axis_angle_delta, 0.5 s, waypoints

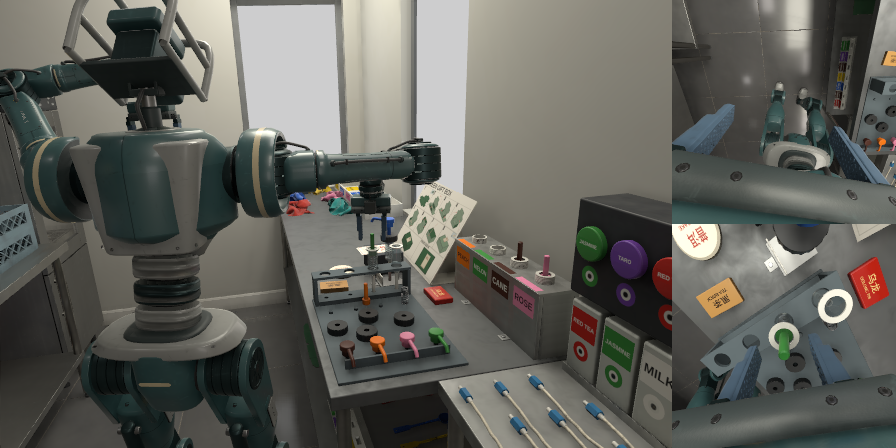R 401 -422 200, 0 0 -100, -8 -100 0, 56. L 322 144 487, 0 0 -100, 0 -100 0, 110. Base. Camera -817 -430 595, 96 9 -28, 8 -100 -5

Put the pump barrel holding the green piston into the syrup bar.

right position: 0.0 0.0 -3.2
base: 0.0 0.0 0.0
